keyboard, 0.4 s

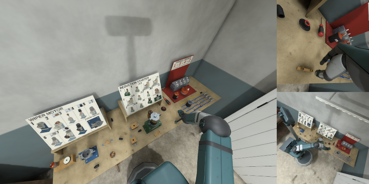R 434 897 417, 30 95 -1, 1 0 100, 10, tips 15 29 124, 16 64 125, 6 43 75. Base. Head 62 50. Camera 961, 0 77 64, 100 0 0

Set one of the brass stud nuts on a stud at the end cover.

> d9 f32 s1 l1
